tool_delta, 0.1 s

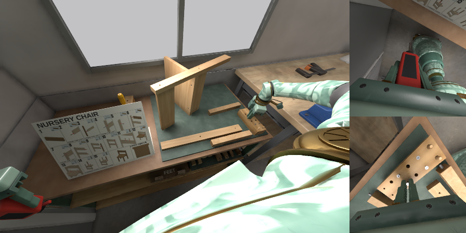R 467 560 465, -1 100 1, -27 0 -96, 7. L -406 391 11, 13 96 -26, 90 0 45, 42. Base. Head -27 50. Camera 628, 0 77 64, 100 0 0

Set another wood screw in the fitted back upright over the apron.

R500500500500500500497 L500500499500500500490 B500500500
